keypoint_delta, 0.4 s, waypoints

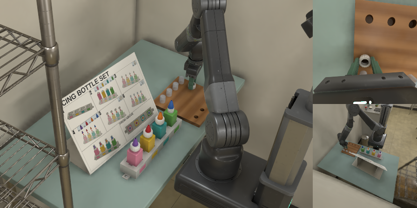R 238 1210 1547, 0 100 0, -36 0 -93, 34. Base. Camera 1242, 4 65 76, 100 -6 0

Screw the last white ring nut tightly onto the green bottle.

R499488498488501469513501533 B500500500
